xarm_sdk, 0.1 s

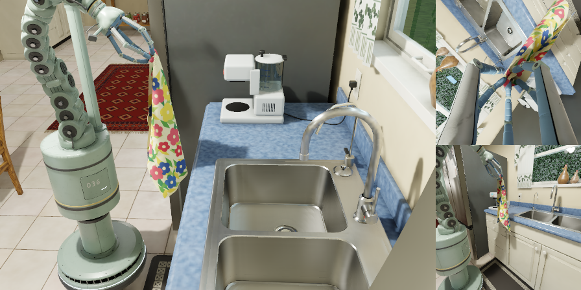R 455 150 1340, 59 47 -66, -64 76 -2, 27, tips 0 -25 191, 24 -8 192, 15 20 192, -5 7 191, -9 -3 191. Camera 1551 -505 1707, -66 56 -49, 66 75 -2
arm.set_servo_cartesian([455.3, 150.2, 1339.6, -177.9, 48.8, -138.3])
arm.set_gripper_position(125)
arm.move_thumb(0.0, -25.1, 191.4)
arm.move_index(23.8, -7.7, 191.7)
arm.move_middle(14.7, 20.2, 191.7)
arm.move_ring(-5.2, 7.2, 190.9)
arm.move_little(-8.7, -2.8, 191.3)

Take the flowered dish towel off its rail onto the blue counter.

arm.set_servo_cartesian([447.7, 176.0, 1342.0, -168.0, 49.1, -124.8])
arm.set_gripper_position(55)
arm.move_thumb(0.0, -24.9, 191.4)
arm.move_index(23.9, -7.5, 191.7)
arm.move_middle(14.4, 19.8, 191.8)
arm.move_ring(1.4, -1.7, 186.2)
arm.move_little(1.7, 0.6, 186.5)
